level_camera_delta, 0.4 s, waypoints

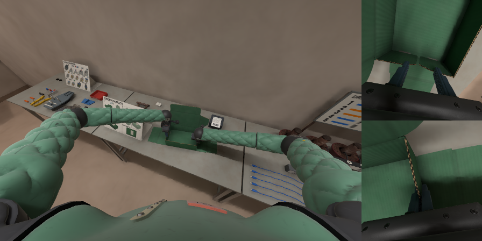R 147 911 541, 6 94 33, 98 0 -17, 3. L -111 851 577, -1 100 0, -17 -1 -99, 56. Base. Head 0 50. Camera 939, 0 77 64, 100 0 0

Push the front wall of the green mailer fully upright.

R500503500500499501497 L495501497501498499501 B500500500 E500500
